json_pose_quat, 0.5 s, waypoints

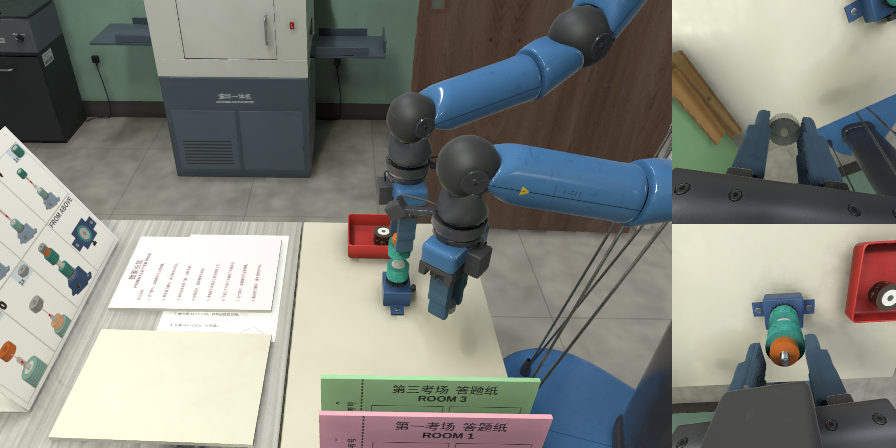R 466 153 143, 0 0 -100, 41 -91 0, 41. L 367 321 172, 0 0 -100, -38 -92 0, 29. Base. Camera 343 928 746, 24 -77 -60, -95 -30 0
{"right": {"position": [0.466, 0.153, 0.143], "rotation": [0.002, 0.978, 0.209, -0.001], "gripper": 0.041}, "left": {"position": [0.367, 0.321, 0.172], "rotation": [0.000, 0.981, -0.196, 0.001], "gripper": 0.029}, "base": [0.000, 0.000, 0.000]}

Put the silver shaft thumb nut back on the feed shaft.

{"right": {"position": [0.469, 0.104, 0.177], "rotation": [0.001, 0.978, 0.209, 0.000], "gripper": 0.081}, "left": {"position": [0.389, 0.283, 0.176], "gripper": 0.000}}
